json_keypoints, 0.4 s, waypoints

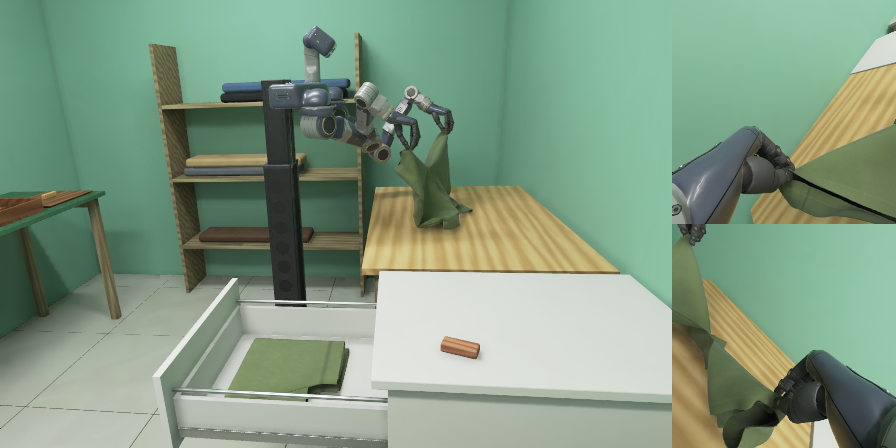R 403 -176 519, 21 1 -98, 96 19 21, 0, tips 15 38 125, 21 52 126, 3 51 126, -12 47 122, -28 49 109. L 575 282 515, 27 -14 -95, -84 44 -31, 0, tips 13 -43 125, 22 -51 126, 4 -53 126, -12 -47 122, -28 -49 109. Base. Camera 350 -1801 747, -13 94 -30, 99 12 -4
{"right": {"points": [377.6, -176.8, 636.0, 393.2, -177.8, 516.6, 412.4, -173.9, 520.8], "thumb": [14.7, 38.4, 125.0], "index": [20.6, 52.0, 125.9], "middle": [3.0, 50.7, 126.0], "ring": [-12.4, 47.2, 122.0], "little": [-28.1, 49.2, 109.3]}, "left": {"points": [542.2, 299.1, 629.7, 566.3, 286.7, 512.4, 583.2, 277.9, 518.5], "thumb": [13.4, -43.3, 124.9], "index": [21.9, -51.4, 126.0], "middle": [3.8, -52.9, 126.4], "ring": [-12.3, -47.3, 122.0], "little": [-27.9, -49.0, 109.1]}, "base": [0.0, 0.0, 0.000]}

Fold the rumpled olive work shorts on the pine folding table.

{"right": {"points": [363.4, -158.0, 605.4, 368.3, -159.0, 485.1, 387.4, -153.5, 487.4], "thumb": [19.4, 72.3, 108.5], "index": [19.3, 32.7, 116.9], "middle": [4.7, 40.0, 120.1], "ring": [-12.4, 47.1, 122.0], "little": [-28.0, 49.2, 109.3]}, "left": {"points": [524.3, 320.0, 600.7, 539.4, 312.4, 481.5, 556.7, 303.4, 485.9], "thumb": [19.0, -76.3, 108.7], "index": [19.0, -32.1, 117.2], "middle": [4.8, -41.4, 120.5], "ring": [-12.3, -47.7, 122.0], "little": [-27.8, -49.0, 109.1]}}
